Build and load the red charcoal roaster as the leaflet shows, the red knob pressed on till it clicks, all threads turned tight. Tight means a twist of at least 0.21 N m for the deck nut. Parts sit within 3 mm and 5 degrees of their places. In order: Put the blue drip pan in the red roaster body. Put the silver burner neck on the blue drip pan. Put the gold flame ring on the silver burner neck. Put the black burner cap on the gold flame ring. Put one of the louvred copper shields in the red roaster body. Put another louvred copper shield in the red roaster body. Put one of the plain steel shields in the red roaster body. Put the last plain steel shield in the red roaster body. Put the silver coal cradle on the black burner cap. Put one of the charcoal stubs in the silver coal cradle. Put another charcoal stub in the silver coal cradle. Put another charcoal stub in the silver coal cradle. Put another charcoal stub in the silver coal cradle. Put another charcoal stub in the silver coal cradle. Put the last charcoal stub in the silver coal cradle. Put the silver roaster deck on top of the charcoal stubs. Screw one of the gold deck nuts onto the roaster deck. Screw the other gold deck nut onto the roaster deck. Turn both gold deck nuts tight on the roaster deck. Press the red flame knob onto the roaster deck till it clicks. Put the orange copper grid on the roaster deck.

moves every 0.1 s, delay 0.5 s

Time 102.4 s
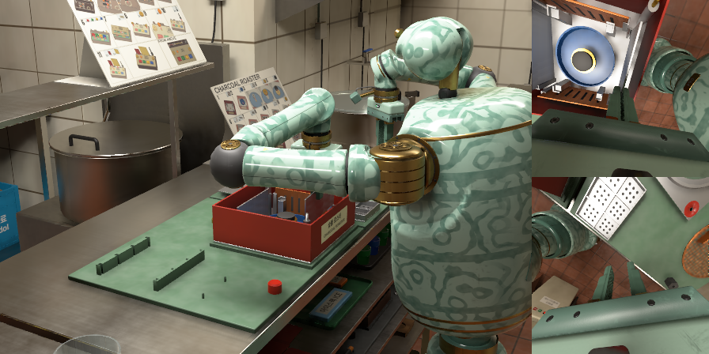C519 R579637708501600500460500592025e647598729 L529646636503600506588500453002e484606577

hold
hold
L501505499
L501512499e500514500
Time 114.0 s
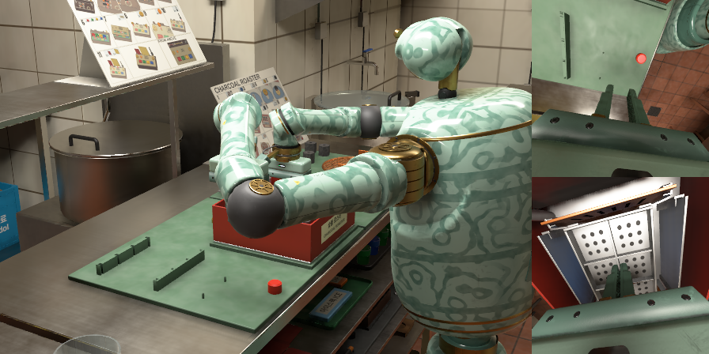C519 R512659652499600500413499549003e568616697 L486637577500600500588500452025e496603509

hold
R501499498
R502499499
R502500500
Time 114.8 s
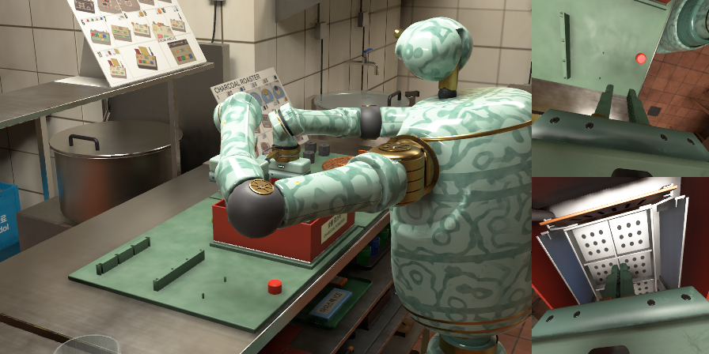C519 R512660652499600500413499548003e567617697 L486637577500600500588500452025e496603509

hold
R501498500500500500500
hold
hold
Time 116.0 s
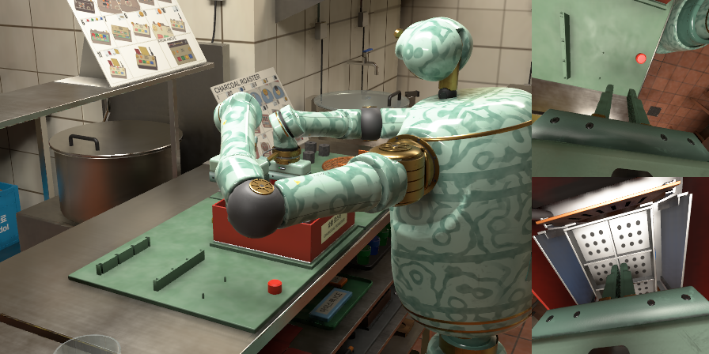C519 R512661652499600499413500549017e568618697 L486637577500600500588500452025e496603509

R501490500
R503480502
R510470511
R519464522500502500500
R529471535500503500500
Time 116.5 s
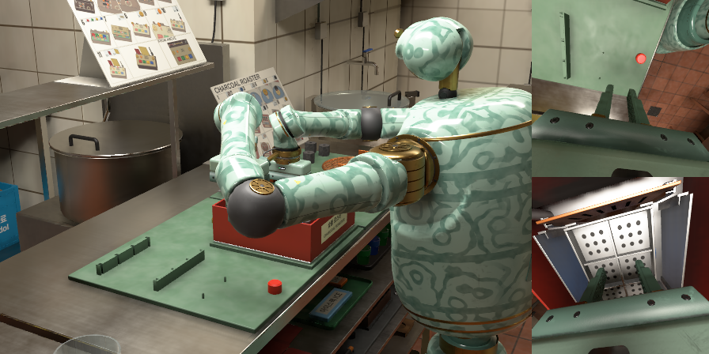C519 R512661652499600499413500549052e568618697 L486637577500600500588500452025e496603509

R537484544500504500500e537490539
R541497549500504499500e544501540
R542504550500504499500e549506537
R542507549500503499500e552507533
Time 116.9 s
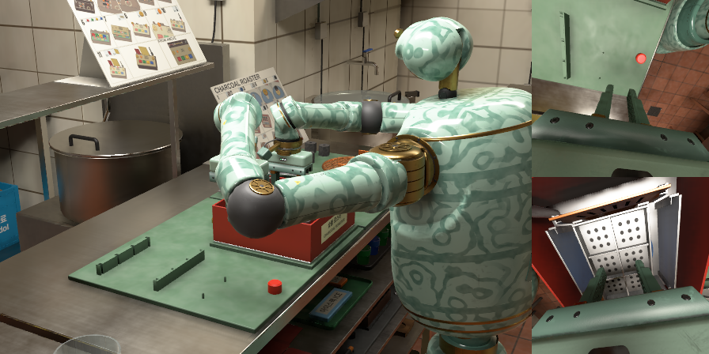C519 R513654654499600499413500549052e569612699 L486637577500600500588500452025e496603509

R542507549500503499500e554508528
R542508549500504499500e555508523
R541508550501504499500e557508519
R542508550501504499500e557507514
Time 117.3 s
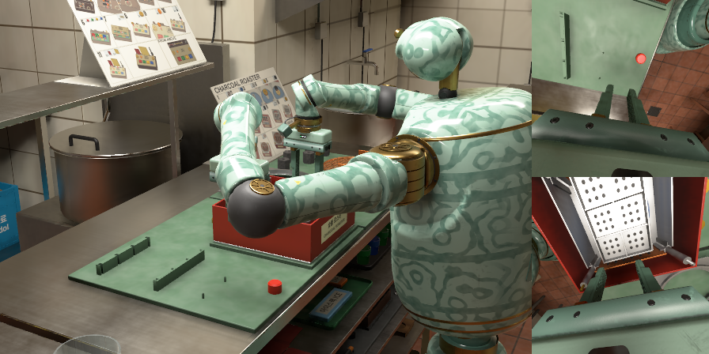C519 R527646670499600500415499553052e583607714 L486637577500600500588500452025e496603509

R542508549500504499500
R542508549500504499500
R542508549500504499500
R542507549501504499500
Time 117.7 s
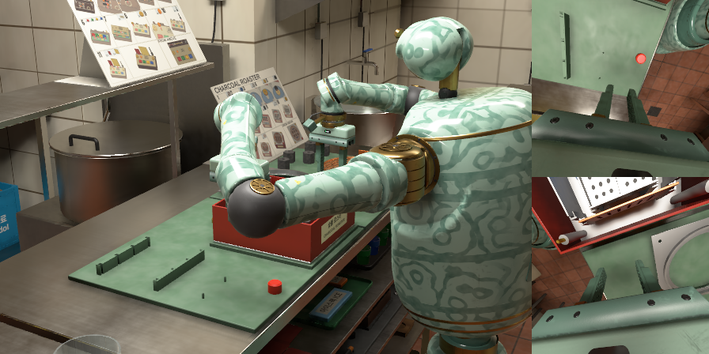C519 R544649690499600499418499557052e605610726 L486637577500600500588500452025e496603509

R541507549501504499500
R541507549500504500500
R541508549500504500500
R541507548501504499500
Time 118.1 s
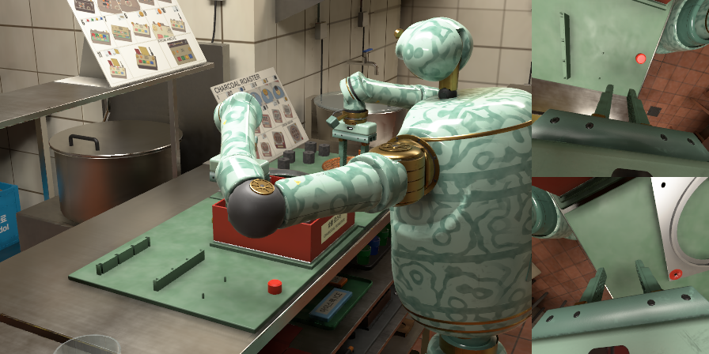C519 R561652710499600499421500562052e629613731 L486637577500600500588500452025e496603509

R541507548501503499500
R539507546501503500500
R537507544500504500500
R531508537
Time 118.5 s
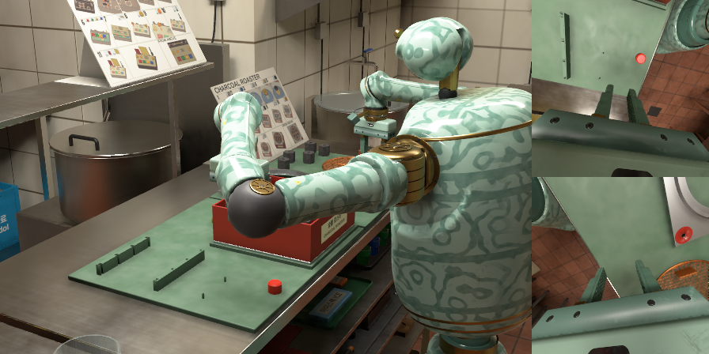C519 R578655730499600499425500566052e650612728 L486637577500600500588500452025e496603509

R524509528501502500500
R515511517
R507511508501501500500
R502508502
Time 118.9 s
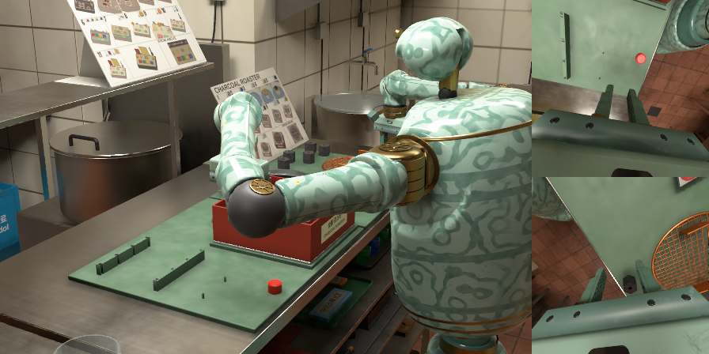C519 R595658750500600499428500570052e662609724 L486637577500600500588500452025e496603509

hold
hold
hold
hold
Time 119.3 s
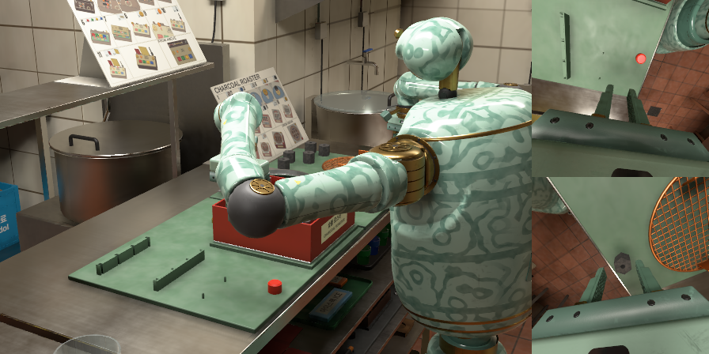C519 R605662763499600500431500572052e666608723 L486637577500600500588500452025e496603509

hold
R499499499
hold
hold
R500500500
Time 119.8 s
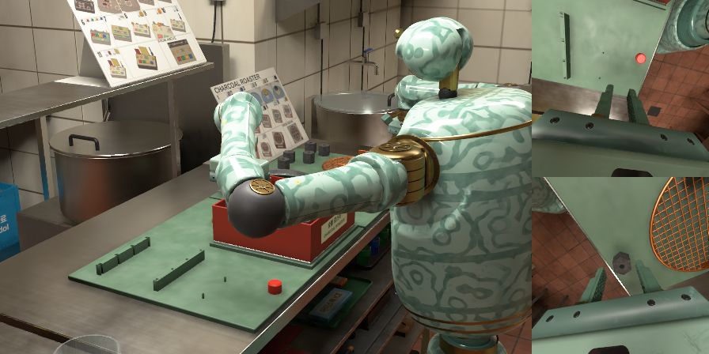C519 R606664763500600500431500572052e666609723 L486637577500600500588500452025e496603509

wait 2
R501505502500501500500
R502511505500503500500
R502516505
R501517502
R501514500500500500500
R501510500
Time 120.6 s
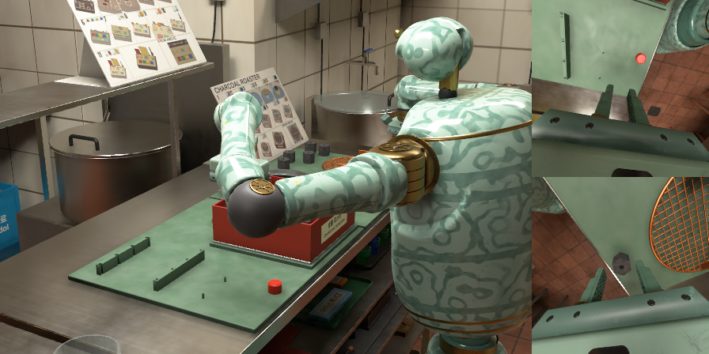C519 R606664763500600500431500572052e666609723 L486637577500600500588500452025e496603509

R500506500
hold
hold
hold
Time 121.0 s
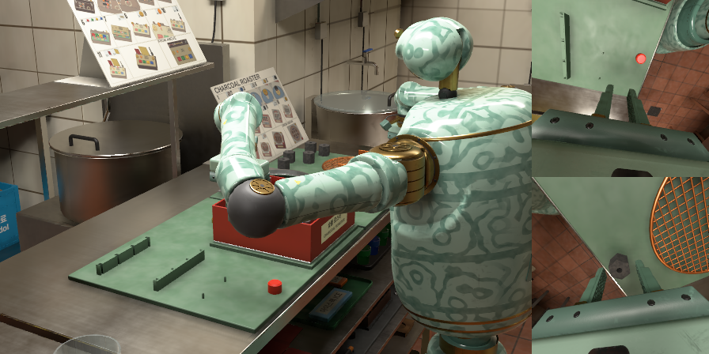C519 R606670765500600500433500574052e665610723 L486637577500600500588500452025e496603509

R501499500500500500477
hold
hold
hold
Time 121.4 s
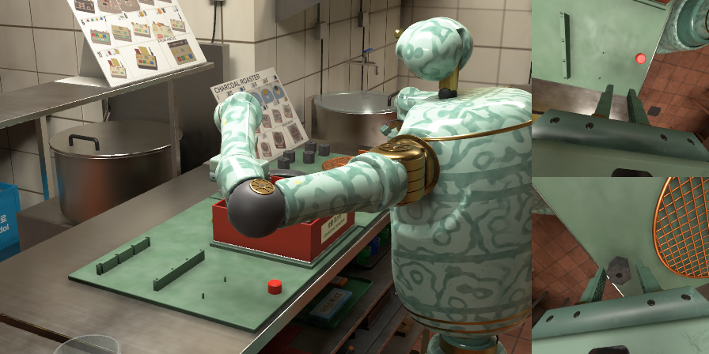C519 R606674765500600500433500574052e665611723 L486637577500600500588500452025e496603509

R500495499
R500486499500500500495
R497474495
R490462487500501500500
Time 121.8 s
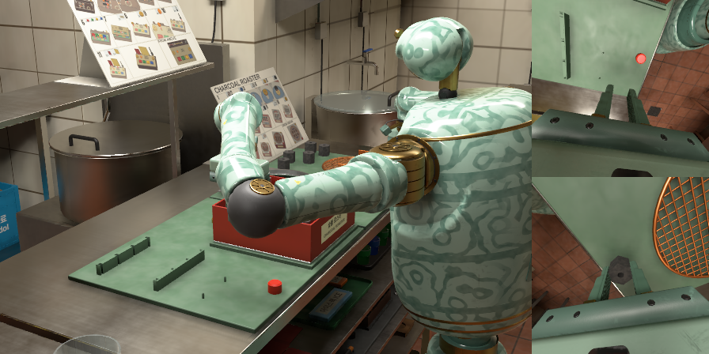C519 R606673765500600500433500574034e665611723 L486637577500600500588500452025e496603509

R483459476
R474464465500501500500
R468474457499502500500
R465483453499502500500
R463490450499502500500
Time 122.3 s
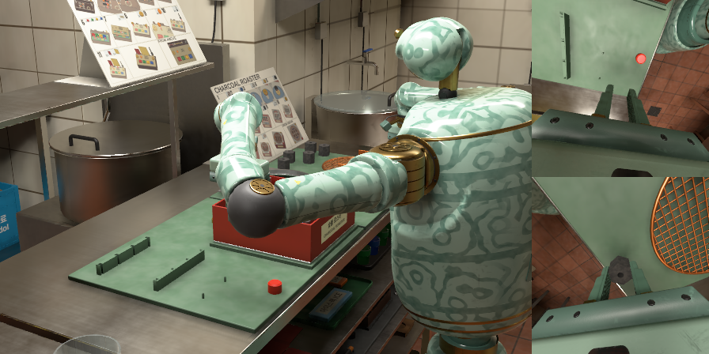C519 R606668764500600500433500574034e665610723 L486637577500600500588500452025e496603509

R463492449499502500500
R463493449499502500500
R463493450500502500500
R463493450500502500500
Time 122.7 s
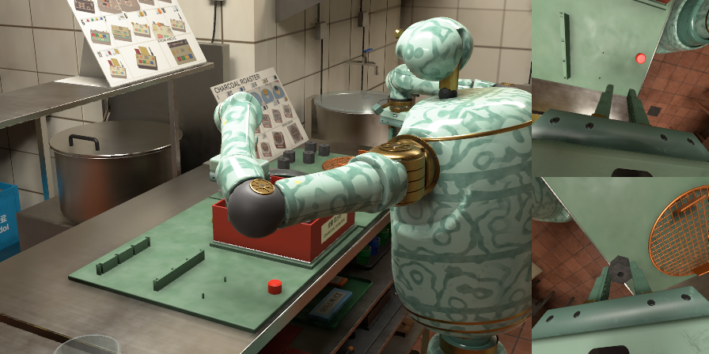C519 R596654751500600500434500576034e663609724 L486637577500600500588500452025e496603509

R463492450499502501500
R464492449499502501500
R464493450499502501500
R464493450500502500500
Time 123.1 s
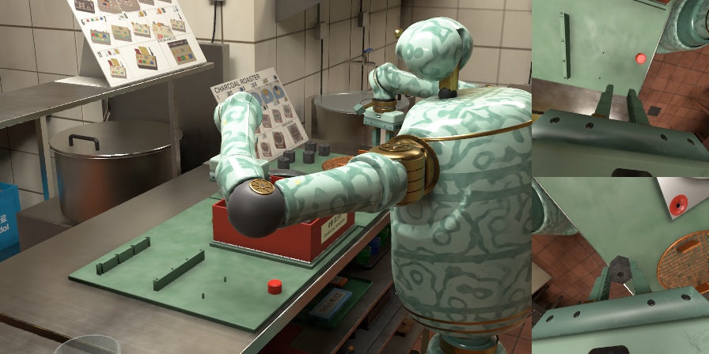C519 R581650731500600500437500578034e651611728 L486637577500600500588500452025e496603509

R463492450499503500500
R463492450
R464493450499502501500
R464493450500502501500e446491478
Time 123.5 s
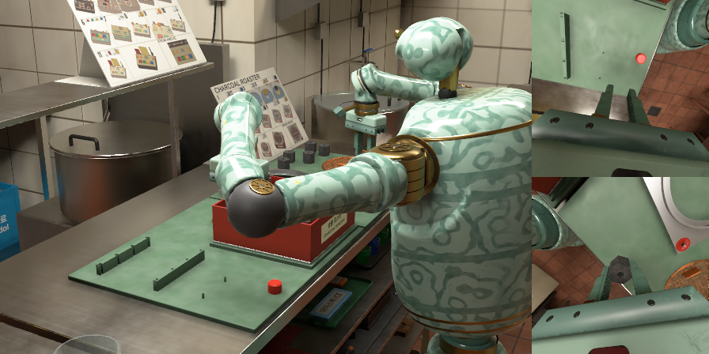C519 R565647711500600500439500579034e633610731 L486637577500600500588500452025e496603509

R464492450500502501500e448491474
R463492450499502501500e450491470
R464493451499502501500e453491466
R463493451499502501500e455492462
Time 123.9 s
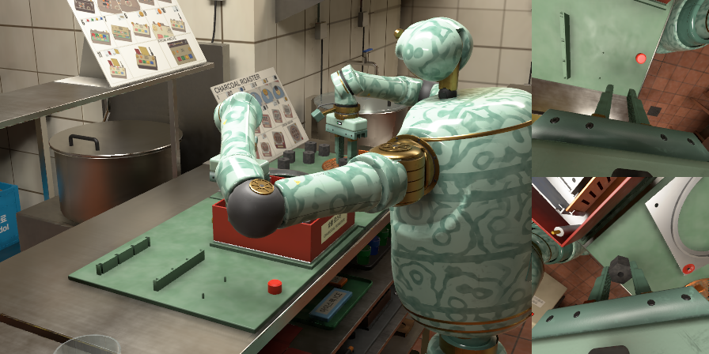C519 R550644690500600500442500581034e609605728 L486637577500600500588500452025e496603509

R463494450499502501500e458493458
R464498451500502501500e462497456
R467504454500502501500e467503456
R472513462499502501500
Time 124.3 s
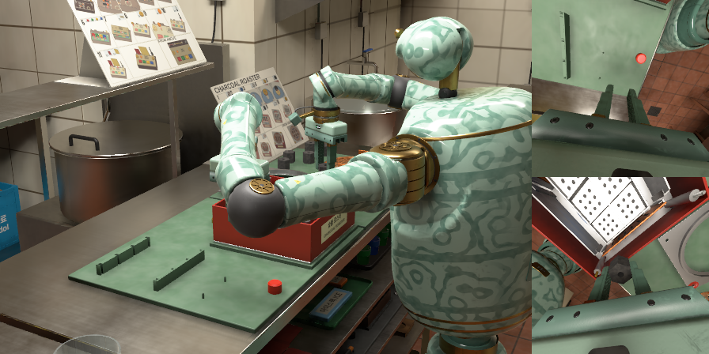C519 R535641670500600500444500583034e587601717 L486637577500600500588500452025e496603509

R480520473
R488522485499501501500
R495519494
R499512499
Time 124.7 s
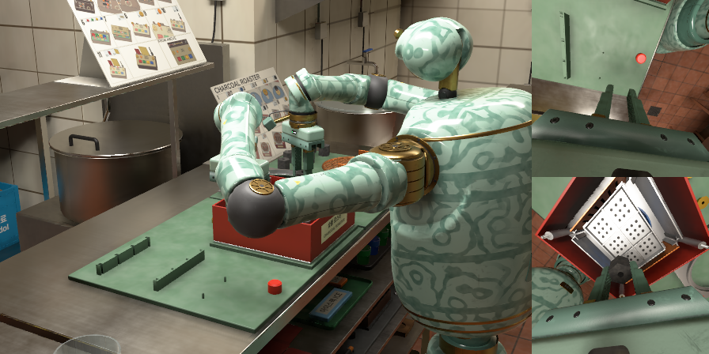C519 R520639649500600500447500585034e569597700 L486637577500600500588500452025e496603509

R500505500
R500501500
hold
hold
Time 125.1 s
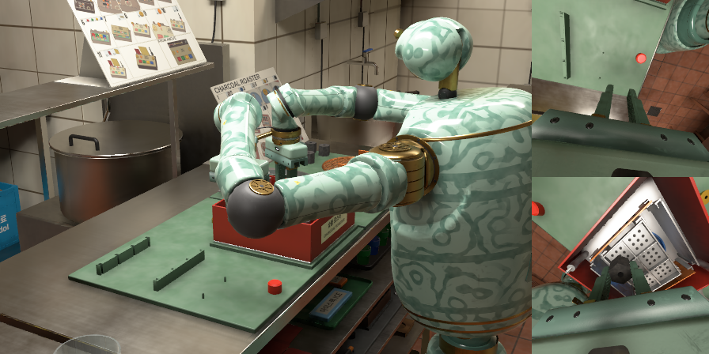C519 R511646637500600500448500586034e561602688 L486637577500600500588500452025e496603509

hold
hold
R501499501
hold
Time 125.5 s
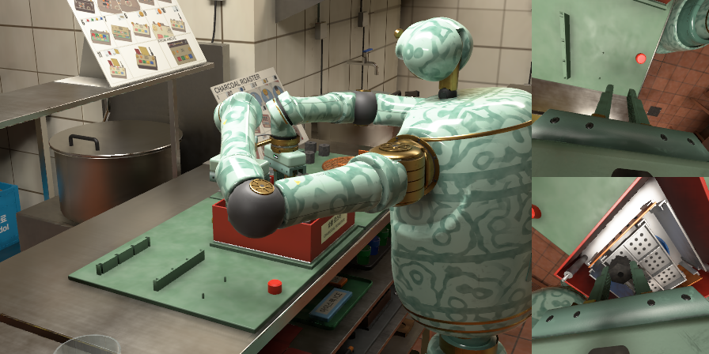C519 R510650637500600500449500586034e561605688 L486637577500600500588500452025e496603509

hold
R501500500
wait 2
R501504500
R501509499501500500500
R501513499
R500513500
R500510500
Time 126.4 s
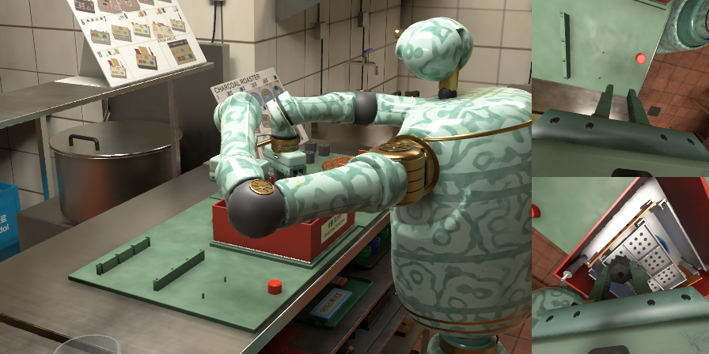C519 R511650637500600500449500586034e561605688 L486637577500600500588500452025e496603509

R501507500
R501503500
hold
hold
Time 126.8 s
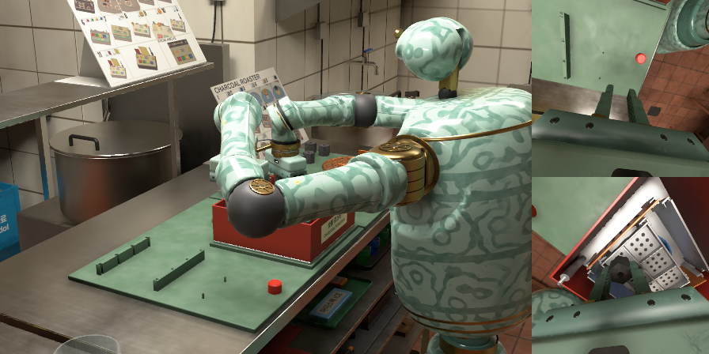C519 R511653637500600500449499586034e561607688 L486637577500600500588500452025e496603509

R500500500500500500500
hold
hold
hold
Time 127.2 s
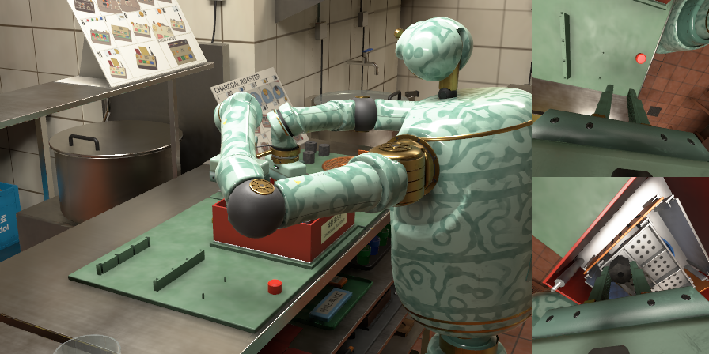C519 R511656637499600500449499586034e561609688 L486637577500600500588500452025e496603509

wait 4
R500500500500500500523
hold
hold
R501499500
R501498500
R501492500
R501485500
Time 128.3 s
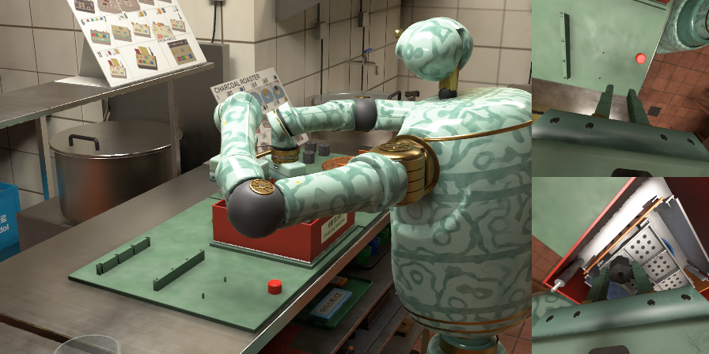C519 R510656637500600500449500586054e561609688 L486637577500600500588500452025e496603509

R501474500
R501467500
R501467500
R501472499
R500480500
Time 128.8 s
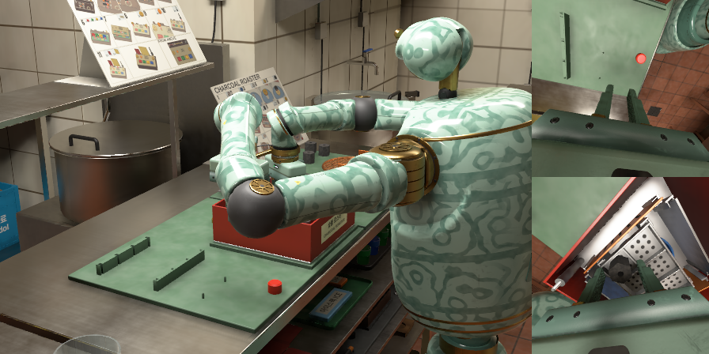C519 R510655637500600500449500586057e561608688 L486637577500600500588500452025e496603509

R500487500
R500494500
hold
hold
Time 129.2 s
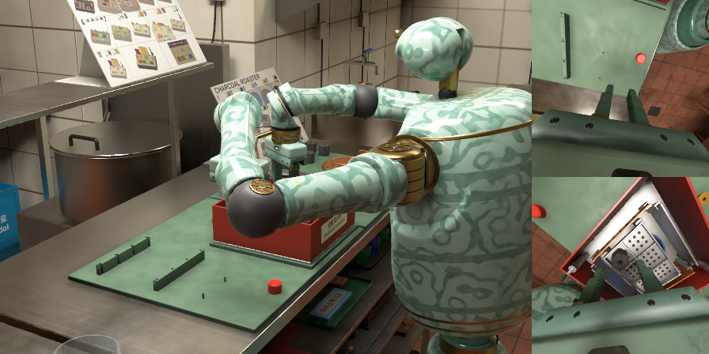C519 R511643637499600500449500586057e561599688 L486637577500600500588500452025e496603509

hold
B500498503
R501499500 B498493510
B496486522
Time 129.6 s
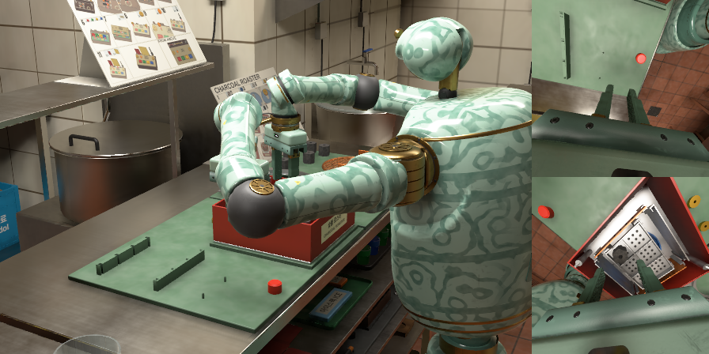C519 R511637637500600500449500586057e562594687 L486637577500600500588500452025e496603509

B494478534
B493470546
B491463556
B490457564
B490452571
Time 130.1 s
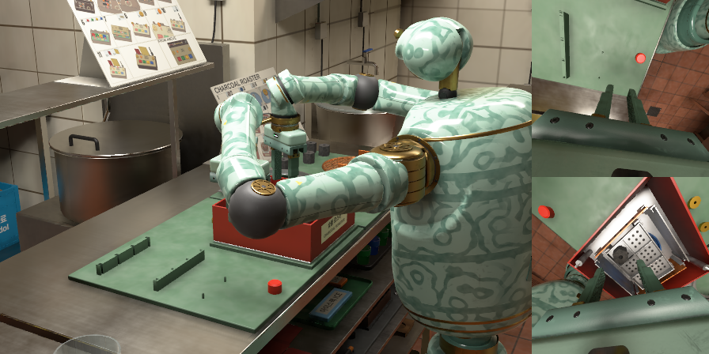C519 R511637637500600500448500585057e561594687 L487637577500600500588500453025e498603508

B489449577
B489447580
B489446582
B489446582
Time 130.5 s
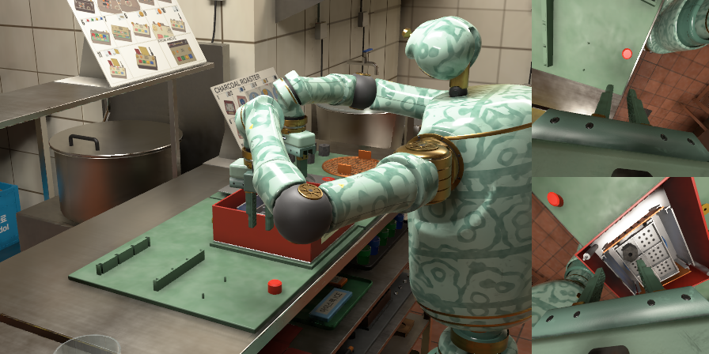C519 R515637632500600500438500578057e559594688 L499637569500600500594500465025e518603503

B489447580
B489449575
B490453570
R500500500 B491459563
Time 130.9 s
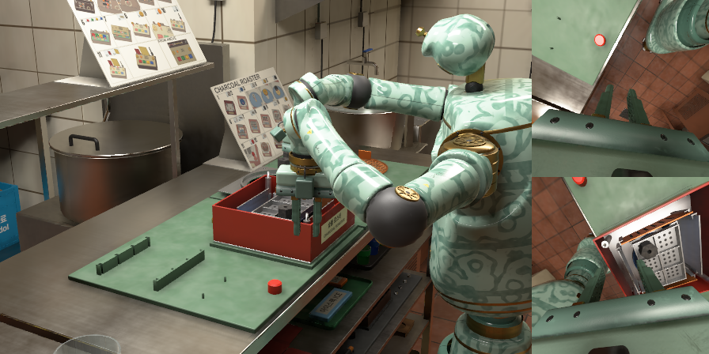C519 R524637625500600500422500563057e555594689 L522637560500600500599500486025e555603499

B492465554
B493471543
B494479532
B496487521
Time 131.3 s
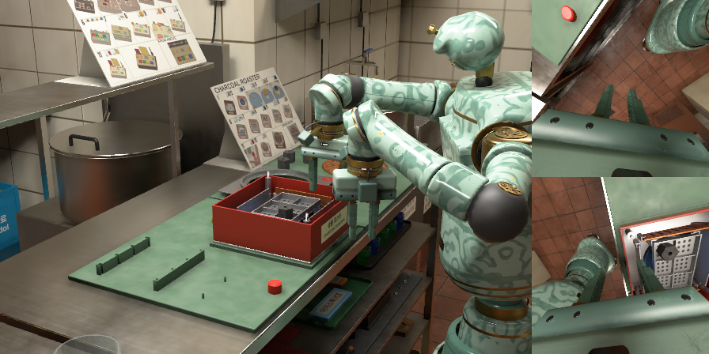C519 R535637619500600500410500543057e550594689 L548637556500600500600500509025e594603504

hold
hold
hold
hold
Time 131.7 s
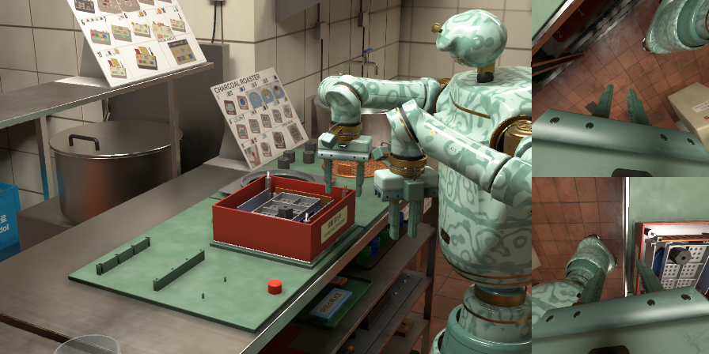C519 R543637617500600500404500528057e547594689 L566637557500600500597500525025e619603513

hold
hold
hold
R498501510500499500496
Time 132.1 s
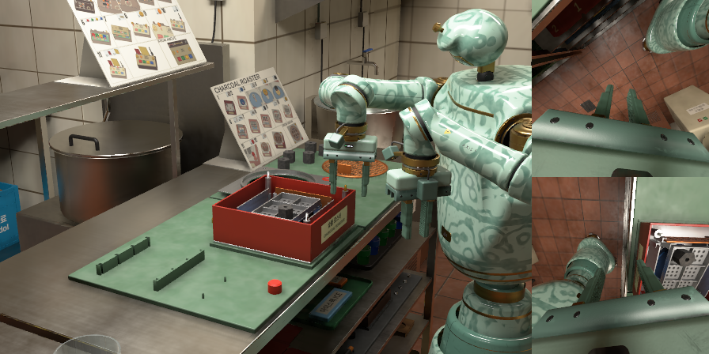C519 R545637617500600500403500525057e546594688 L570637557500600500596500528025e625603516

R496502523500498500500
R493505540500497500500
R490507552500496500500
R488508559500495500500e492512557
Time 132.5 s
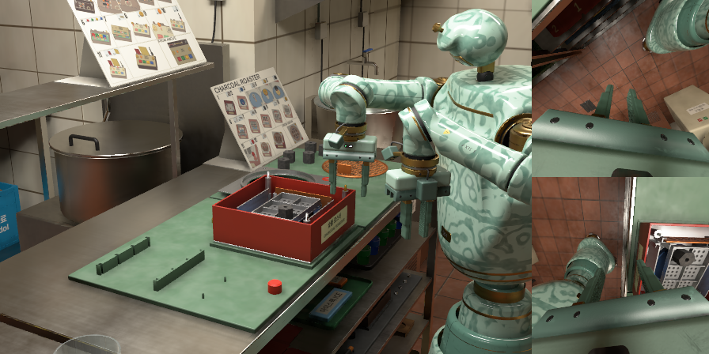C519 R545637617500600500403500525057e546594688 L570637557500600500596500528025e625603516

R488508562501495500500e497513559
R488508564501495499500e502513561
R488507564501494499500e507514561
R488508564501494500500e511515558
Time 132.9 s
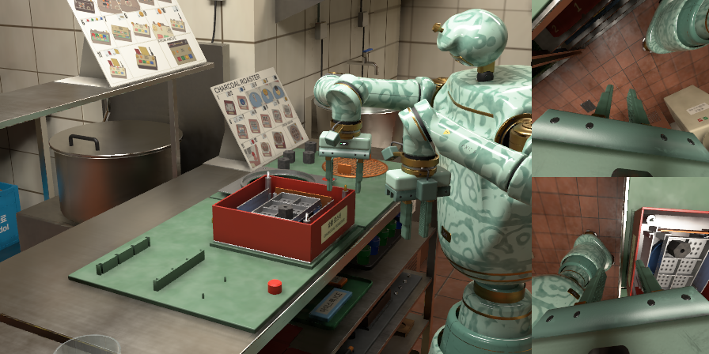C519 R543639628499600499402499522053e544595697 L570637557500600500596500528025e625603516

R488508563501495500500
R488509564501495500500
R488508564501495500500
R488508564501495500500
